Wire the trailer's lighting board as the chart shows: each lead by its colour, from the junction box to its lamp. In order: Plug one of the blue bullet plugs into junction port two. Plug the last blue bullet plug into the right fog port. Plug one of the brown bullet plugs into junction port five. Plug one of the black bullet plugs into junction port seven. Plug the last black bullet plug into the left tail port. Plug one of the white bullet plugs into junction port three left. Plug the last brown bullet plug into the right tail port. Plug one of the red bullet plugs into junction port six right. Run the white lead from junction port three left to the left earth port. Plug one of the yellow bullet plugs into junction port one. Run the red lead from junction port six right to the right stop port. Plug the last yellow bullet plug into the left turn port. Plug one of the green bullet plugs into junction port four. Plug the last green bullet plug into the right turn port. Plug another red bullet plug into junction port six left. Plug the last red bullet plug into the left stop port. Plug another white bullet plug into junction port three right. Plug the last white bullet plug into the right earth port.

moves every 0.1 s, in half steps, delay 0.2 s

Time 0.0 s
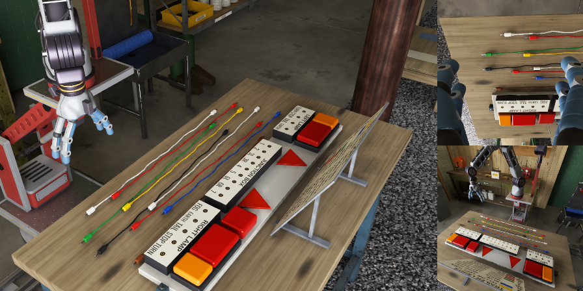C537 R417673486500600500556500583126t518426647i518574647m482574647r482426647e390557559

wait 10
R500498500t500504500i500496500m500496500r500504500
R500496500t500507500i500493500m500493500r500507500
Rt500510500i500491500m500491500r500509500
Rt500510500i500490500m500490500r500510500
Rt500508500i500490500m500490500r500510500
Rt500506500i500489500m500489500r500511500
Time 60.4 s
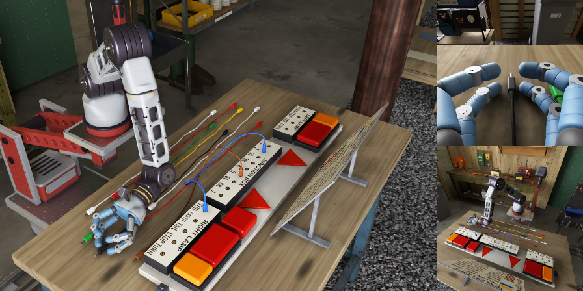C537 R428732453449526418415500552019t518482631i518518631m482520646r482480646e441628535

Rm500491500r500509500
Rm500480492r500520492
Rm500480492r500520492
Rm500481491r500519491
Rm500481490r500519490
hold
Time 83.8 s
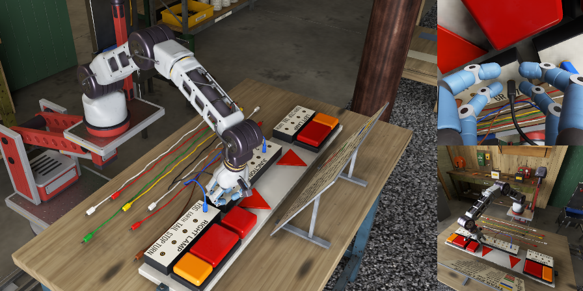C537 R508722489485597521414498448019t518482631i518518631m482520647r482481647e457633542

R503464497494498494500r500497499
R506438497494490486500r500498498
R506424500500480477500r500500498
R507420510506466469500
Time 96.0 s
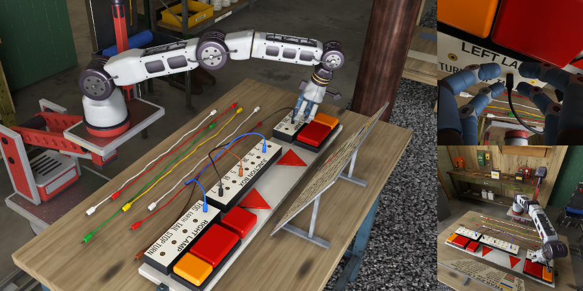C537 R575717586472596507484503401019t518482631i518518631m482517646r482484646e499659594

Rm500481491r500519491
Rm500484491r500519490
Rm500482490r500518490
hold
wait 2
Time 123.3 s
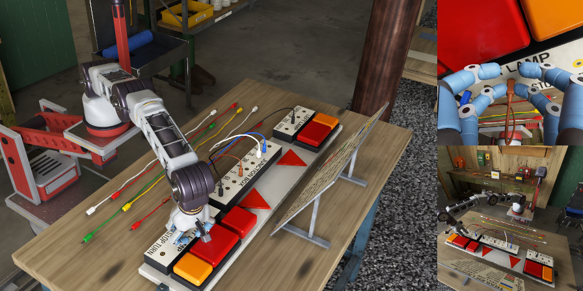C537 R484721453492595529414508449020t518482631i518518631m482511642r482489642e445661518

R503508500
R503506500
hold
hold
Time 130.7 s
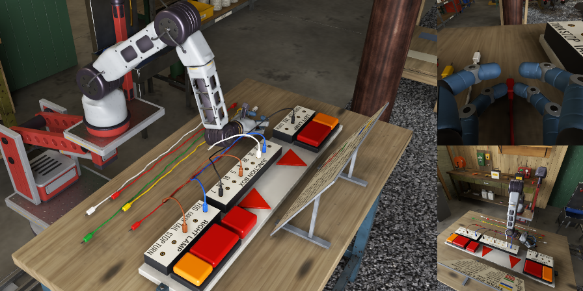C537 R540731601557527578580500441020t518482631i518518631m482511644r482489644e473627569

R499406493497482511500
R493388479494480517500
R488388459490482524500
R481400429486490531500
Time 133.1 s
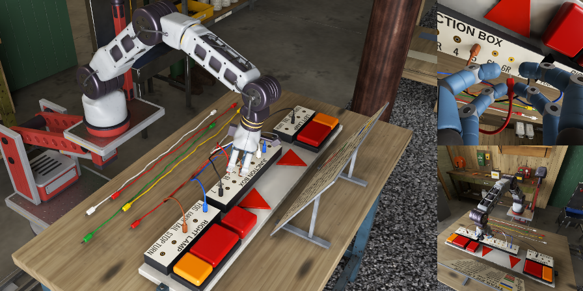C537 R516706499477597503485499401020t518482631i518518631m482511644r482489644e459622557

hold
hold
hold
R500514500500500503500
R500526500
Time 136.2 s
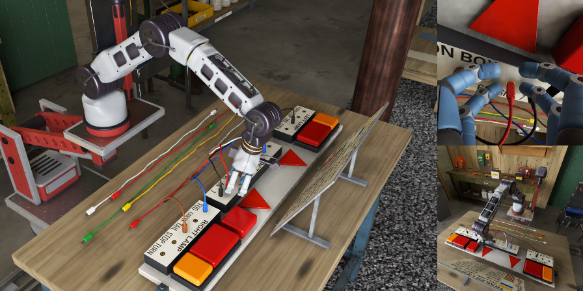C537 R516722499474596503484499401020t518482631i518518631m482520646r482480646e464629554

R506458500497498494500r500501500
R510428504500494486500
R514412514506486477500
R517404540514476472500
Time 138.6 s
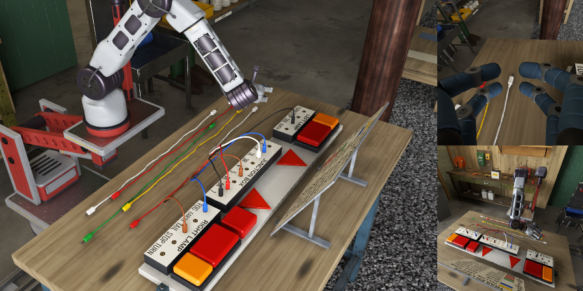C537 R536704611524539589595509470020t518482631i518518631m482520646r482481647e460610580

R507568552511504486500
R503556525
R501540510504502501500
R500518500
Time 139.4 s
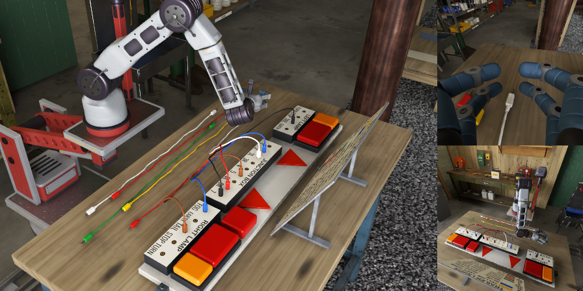C537 R538720627529526592595500470020t518482631i518518631m482520646r482481647e475623583

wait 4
R497520503
R497542506
R497550506499498501500
R499542501
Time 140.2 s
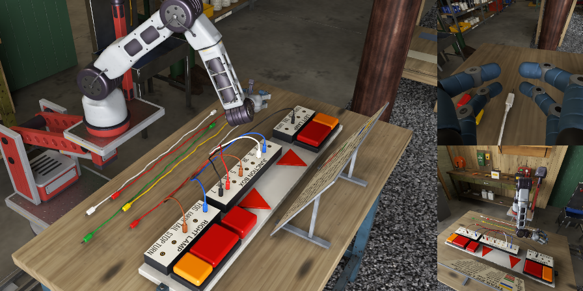C537 R538721627529526592595500470020t518482631i518518631m482520646r482481647e475623583

R500530500
R500522500
hold
hold
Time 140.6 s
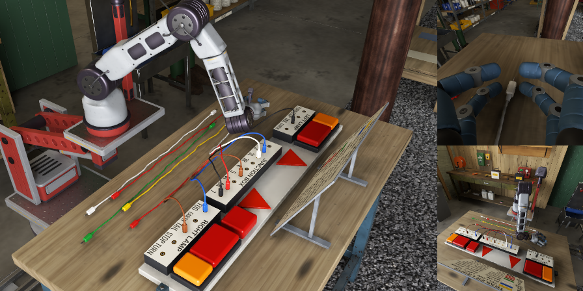C537 R538730628528527592596500471020t518482631i518518631m482520646r482481647e480629582

hold
hold
Rm500491500r500510500
Rm500480492r500520492
Rm500480492r500520492
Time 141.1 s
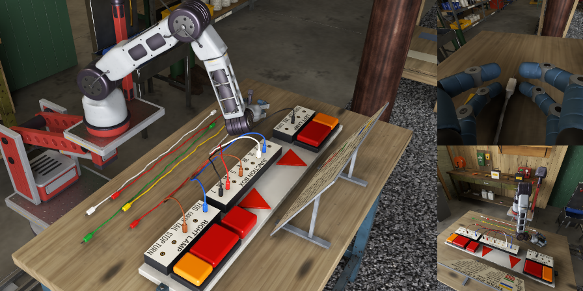C537 R538731628528527592596500471020t518482631i518518631m482520646r482481647e480630582

Rm500481491r500519491
Rm500481490r500519490
hold
hold
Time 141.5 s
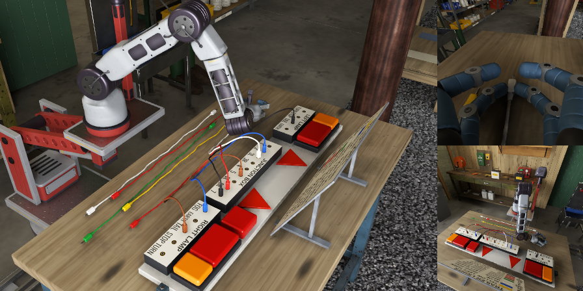C537 R538731628528527592596500471020t518482631i518518631m482512644r482489645e480630582

Rm500481491
hold
hold
R500480500501498501500
R501456499500496506500
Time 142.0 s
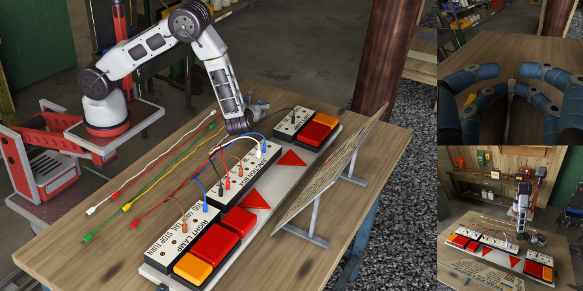C537 R538731628528527592596500471020t518482631i518518631m482512644r482490644e480630582

R506428497497488520500
R514412494494480537500
R521400485486480548500
R530398470476484552500
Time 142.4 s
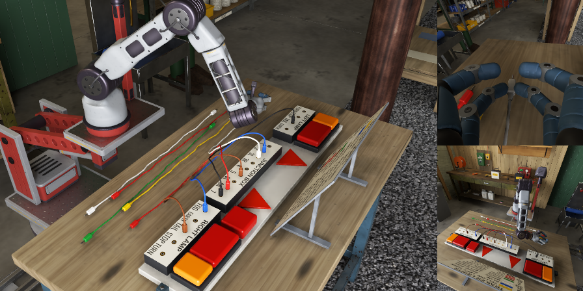C537 R538721628520530593597509476020t518482631i518518631m482512644r482490644e477625584

R537408455466492554500
R543430444460502551500
R544450437457512548500
R544464437456518544500
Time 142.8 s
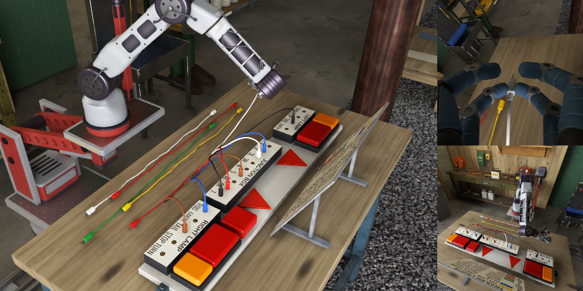C537 R544702620497551586590539480020t518482631i518518631m482512644r482490644e471618587

R543474435456524541500
R541478437456528538500
R540486435456532535500
R539490437456536532500
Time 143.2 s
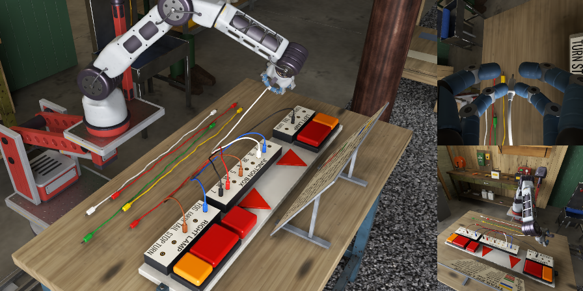C537 R553696607489573568571553454020t518482631i518518631m482512644r482490644e473619588

R536494437456540529500
R534498438456542527500
R533504439457544522500
R531512441459546521500
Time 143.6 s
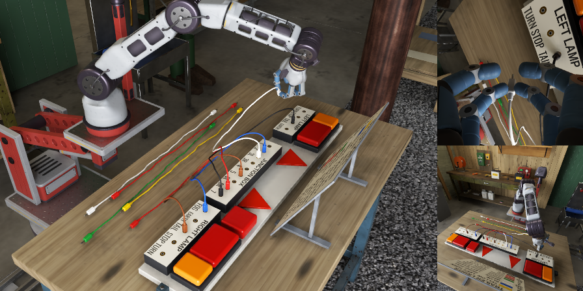C537 R561694593486588546543547423020t518482631i518518631m482512644r482490644e478625587

R529526446459546521500
R524542456460544522500
R516554470469534520500
R507558484479522515500
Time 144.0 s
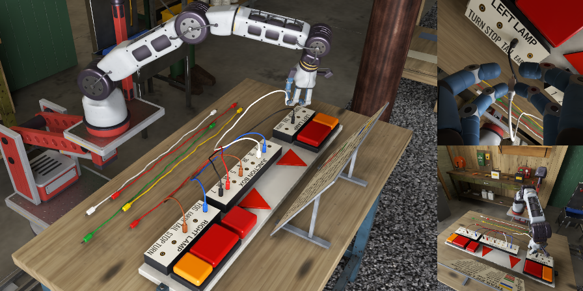C537 R567698581483596523509525404020t518482631i518518631m482512644r482490644e484634587

R503550494490512510500
R501538499496504507500
R500520500
hold
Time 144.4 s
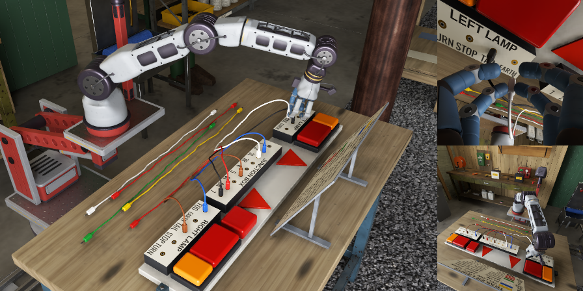C537 R568708577476596514493513401020t518482631i518518631m482512644r482490644e490643588

hold
R501500499
hold
hold
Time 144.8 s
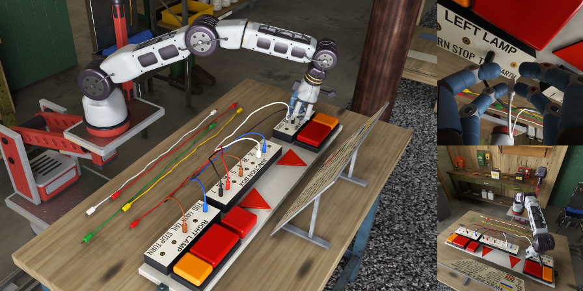C537 R568710577475596514493512401020t518482631i518518631m482512644r482490644e491645588

Rm500485494r500515494
Rm500481490r500519490
Rm500481490
hold
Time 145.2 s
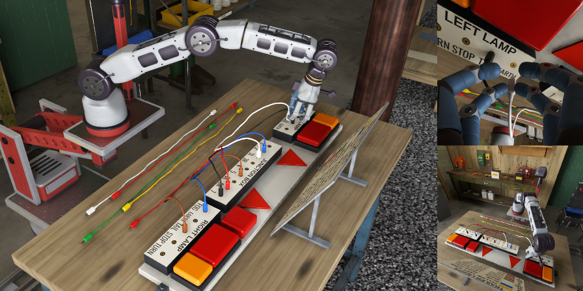C537 R568710577475596514493512401020t518482631i518518631m482513645r482490644e492645588

hold
hold
Rr500518491
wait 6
R500500503
hold
hold
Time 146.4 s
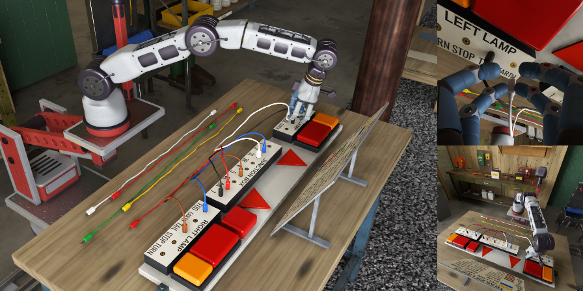C537 R568710577475596514493512401020t518482631i518518631m482512644r482490644e492645588

hold
R500504500
R500514500499500504500
R500526500496500507500
R500532500
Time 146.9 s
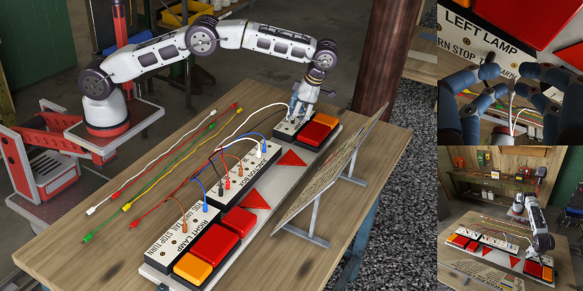C537 R568711578475596514493512401020t518482631i518518631m482512644r482490644e491645588

R499530501
R499526501
R501526501
R500528500
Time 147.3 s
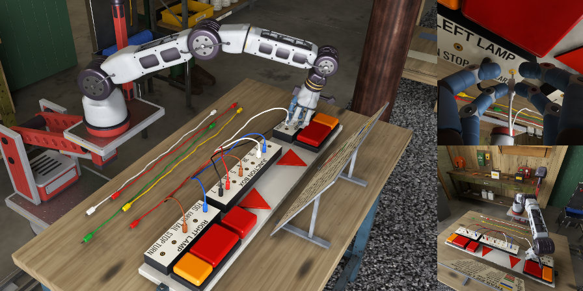C537 R568716578472595512493510401020t518482631i518518631m482513644r482490644e493648589

R499532501
R499532501
R499536501
R499532501
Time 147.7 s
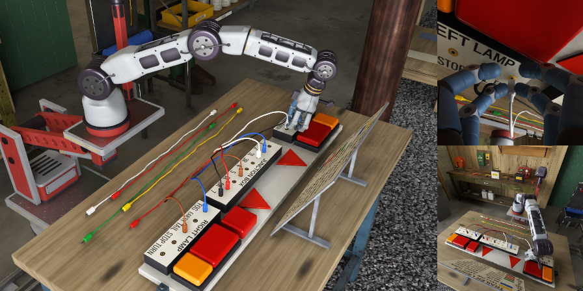C537 R568720578473595512493510401020t518482631i518518631m482512643r482490643e493648588

hold
R499512501
R499506501
hold
hold
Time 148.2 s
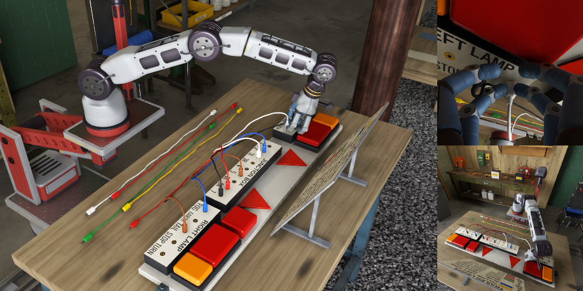C537 R568722578472595512493511401019t518482631i518518630m482512643r482490643e494649588

Rm500501499r500499499
Rm500509498r500491498
Rr500491498
R501506501m500509498r500491498
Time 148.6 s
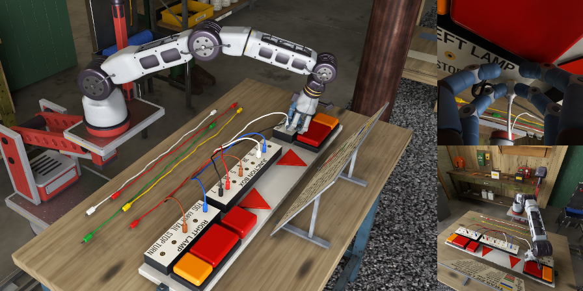C537 R568722578472595512493511401020t518482631i518518631m482513642r482488643e494649588

Rm500506501r500490501
Rm500502501r500494502
Rm500500502r500497503
Rm500498501r500500502
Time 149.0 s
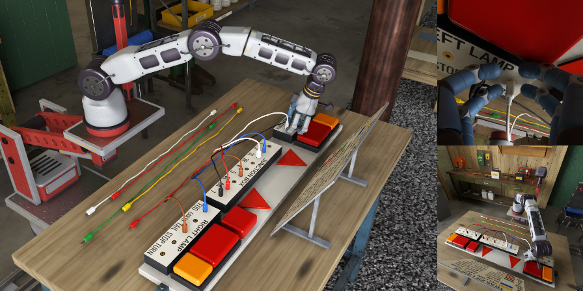C537 R568722577473595512493511401019t518482631i518517630m482522641r482481641e493648588

R501502501
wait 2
R503482500497502497500
R506456497497502491500
R503424492503506480500m500500501r500499501
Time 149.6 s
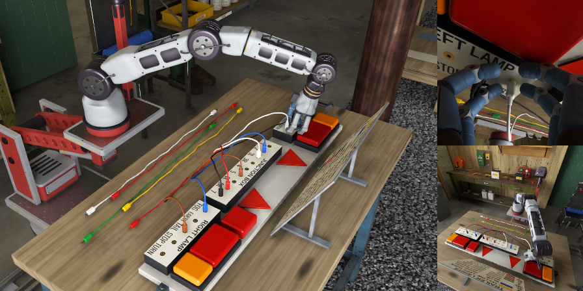C537 R568722578473595512493511401019t518482631i518517630m482521642r482481643e493648588

R493406482510514470500m500499502r500498502
R465404462514526463500m500499503r500499503
R438418446517534461500m500499503
R413440432516542459500
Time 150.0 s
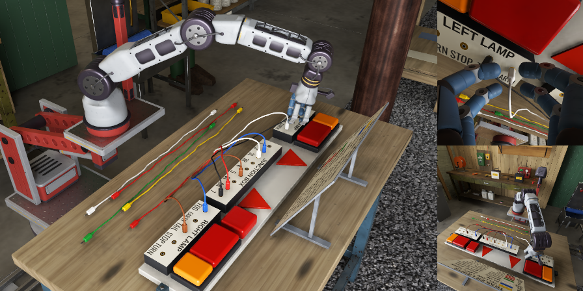C537 R568709576485598515491514401019t518482631i518518631m482521643r482480644e486636587

R397462427513550462500
R387482426510556465500
R386494427504558467500
R386500430499560470500
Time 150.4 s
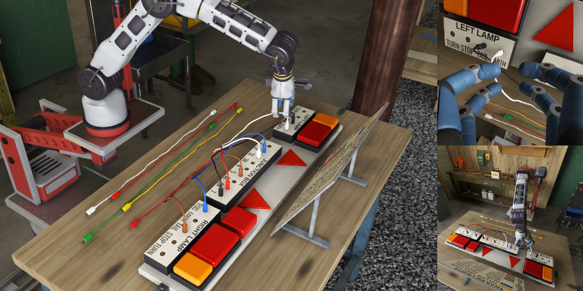C537 R553696563519595525469530410019t518482631i518518631m482520646r482480646e459609583

R387504434496562473500
R386506436490562476500
R386510439486562480500
R384510440480562486500
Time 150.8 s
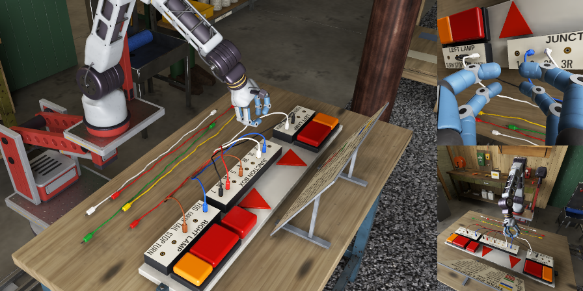C537 R531695548548587512443541429019t518482631i518518631m482520646r482480646e433595586

R386514441476562490500
R386514441475562491500
R387516440473562493500
R387520440473560496500
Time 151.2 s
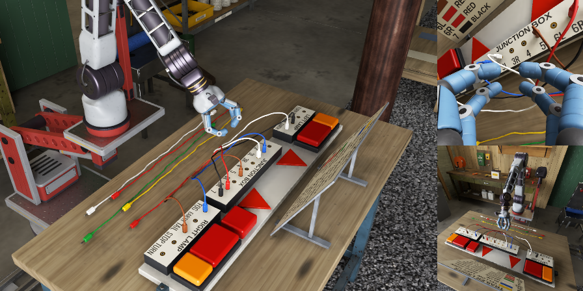C537 R508697534557580478422543454019t518482631i518518631m482520646r482480646e415589595

R389524441472558497500
R390524440470556501500
R391524441469556508500
R396526440467556515500
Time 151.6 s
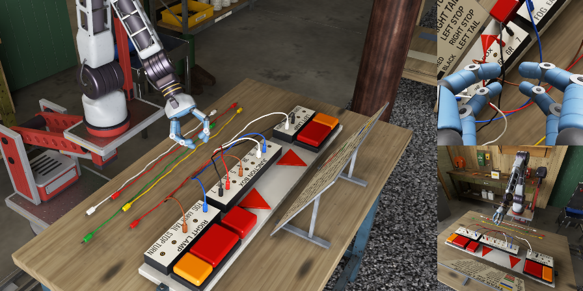C537 R485699521543570443411541483019t518482631i518518631m482520646r482480646e408588600

R400526441469556522500
R408528441472554528500
R414530444473552532500
R424536446473552538500
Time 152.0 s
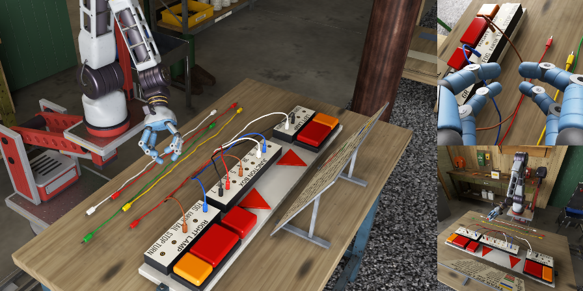C537 R462704508511557418406533511019t518482631i518518631m482520646r482480646e416589593

R431542450476550541500
R451550459483542540500
R468556470487532535500
R487552482494520525500
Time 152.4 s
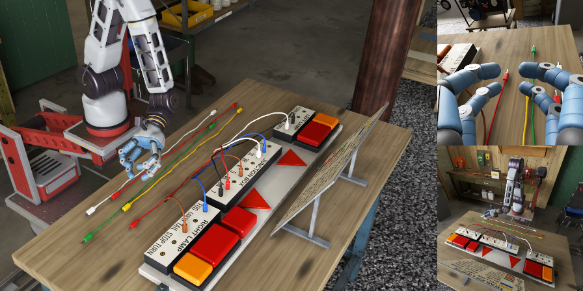C537 R443710497468538414410515540019t518482631i518518631m482520646r482480646e435599576

R496544490498508516500
R500524497
R503512497501500501500
hold
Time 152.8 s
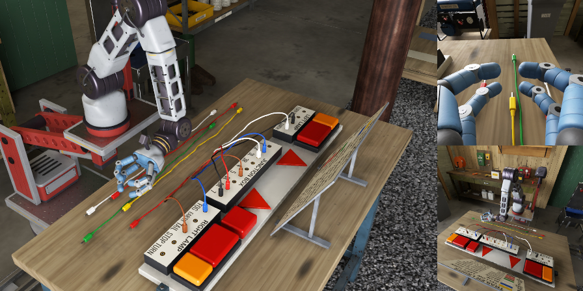C537 R437719493448526419416501554019t518482631i518518631m482520646r482480646e450612562

hold
R501520504
R501542507501502499500
R501548504
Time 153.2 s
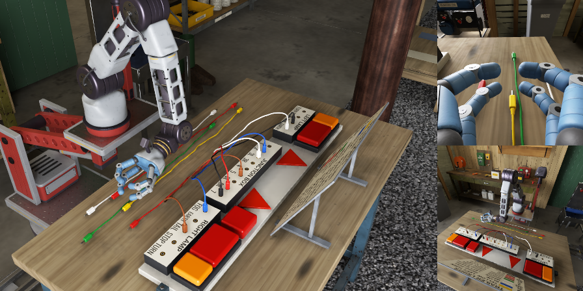C537 R438720493448526419416500554019t518482631i518518631m482520646r482480646e451613561

R501538501
R500530500
R500522500
R500510500
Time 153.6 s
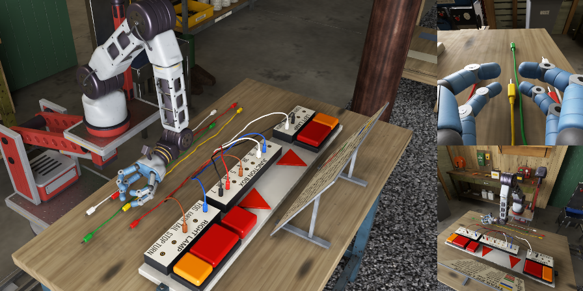C537 R438728494447527420416500555019t518482631i518518631m482520646r482480646e456619557

hold
hold
Rm500491500r500509500
Rm500480492r500520492
Rm500480492r500520492
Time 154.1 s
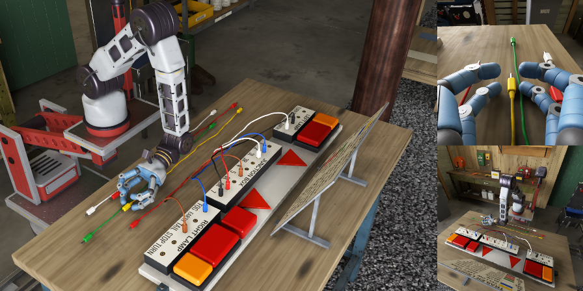C537 R438731494447527419416500555019t518482631i518518631m482520646r482480646e458622556

Rm500481491r500519491
Rm500481490r500519490
hold
hold
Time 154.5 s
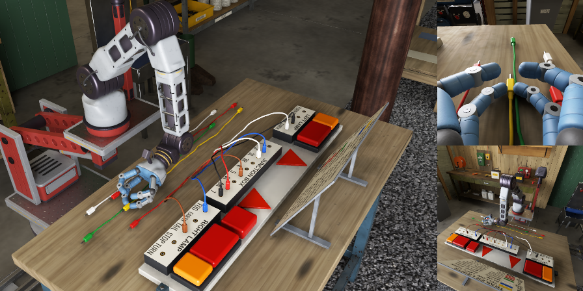C537 R438731494447527419416500555019t518482631i518518631m482512644r482489644e458622556

hold
hold
hold
R499480501501498493500
R497456500502494484500
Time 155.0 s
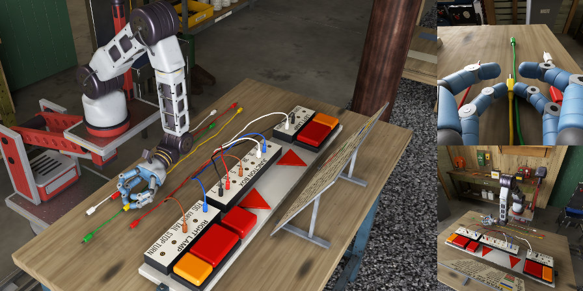C537 R438731494447527419416500555020t518482631i518518631m482511644r482489644e458622556

R496430501504488470500
R503420503509480458500
R515412513513470451500
R535416521516462451500
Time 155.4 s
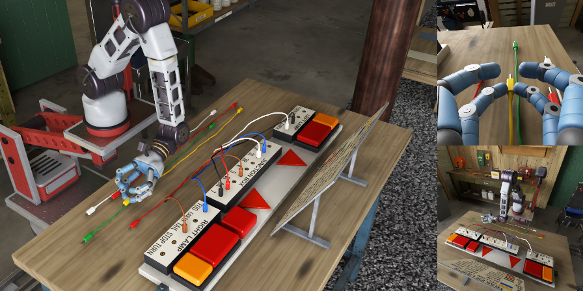C537 R438724494454534418415508551020t518482631i518518631m482511644r482489644e449612561

R558426533519454456500
R578438541523448461500
R594452547527444470500
R604460549530440479500
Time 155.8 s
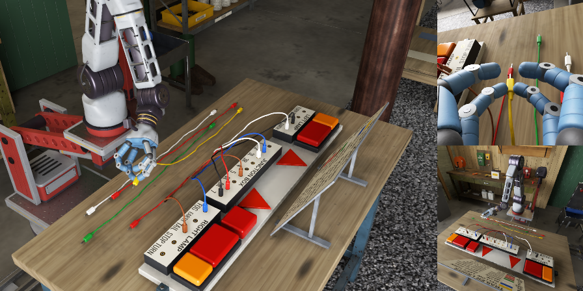C537 R445708498489552416411533532019t518482631i518518631m482511644r482489644e421592584

R613468549530438490500
R614472547531436500500
R616478546530436504500
R614480545530436504500
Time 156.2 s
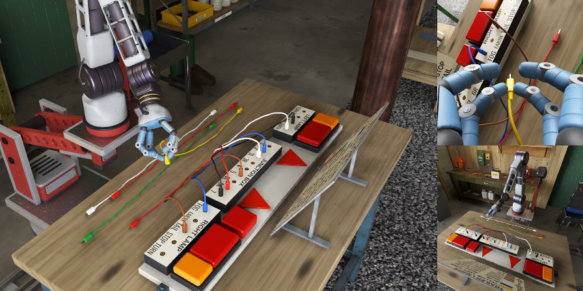C537 R467699508530567432410543503019t518482631i518518631m482511644r482489644e407587599

R613482543527436507500
R613484543524436510500
R611488544523436514500
R610492543521436519500
